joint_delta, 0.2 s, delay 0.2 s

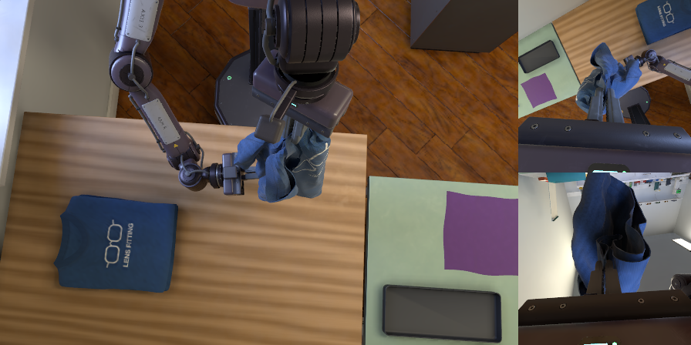R joints 51 23 -110 48 61 66 98, 493 5 1053, -10 98 17, -99 -10 0, 3. L joints 170 -7 -146 75 -41 78 -37, 505 24 1532, 25 0 -97, -49 -86 -13, 5. Torso joints 908. Base. Camera 644 -22 2074, -14 0 -99, -5 100 1

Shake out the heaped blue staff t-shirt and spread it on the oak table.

R500500500500500500500497 L501500500500500500500499 B500500500
